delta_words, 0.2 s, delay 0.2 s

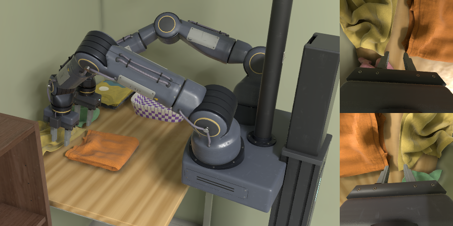R -303 798 1401, -15 99 1, -92 -14 36, 40. L -356 799 1260, -13 99 6, 92 14 -35, 40. Base. Camera 866, 1 48 88, 100 -3 0

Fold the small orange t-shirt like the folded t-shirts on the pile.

R right 2 near 62 ccw 3 L right 10 near 64 ccw 3 B524483469
